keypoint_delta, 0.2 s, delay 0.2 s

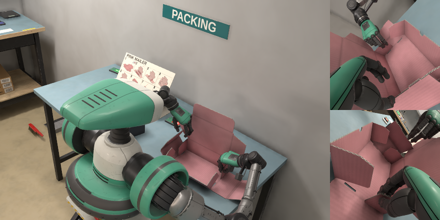R 335 1005 1071, -2 95 31, -78 -21 59, 0, tips 14 40 123, 23 51 125, 5 53 124, -10 43 56, -22 42 51. L 139 906 1220, 14 98 17, -78 0 62, 36, tips 14 -22 124, 23 -72 125, 6 -72 125, -10 -41 66, -21 -39 59. Base. Camera 1911, 3 54 84, 100 -6 0

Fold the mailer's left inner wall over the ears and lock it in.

R501503501499501498499501498t506524489i496485493m500489494r500500500l500500500 L547532469457481534461508531t500500501i500501501m500500500r500500500l501500499 B500500500
